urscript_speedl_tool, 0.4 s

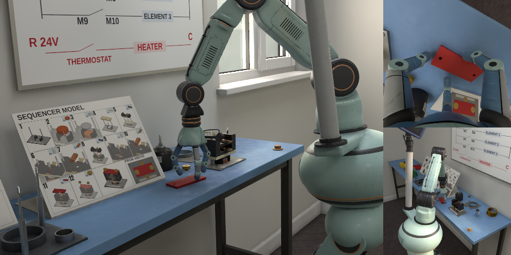R -11 417 1414, 0 100 1, -72 0 -70, 70, tips 0 -43 147, 37 22 147, -37 22 147. Base. Camera 445, -1 19 98, 100 4 0

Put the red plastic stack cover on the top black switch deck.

speedl(in_tool([0.000, 0.000, 0.022, 0.00, 0.00, 0.00]), a=5)
rq_move(128)
set_thumb([0.000, 0.000, 0.000])
set_index([0.000, 0.000, 0.000])
set_middle([0.000, 0.000, 0.000])
set_base([0.000, 0.000, 0.000])
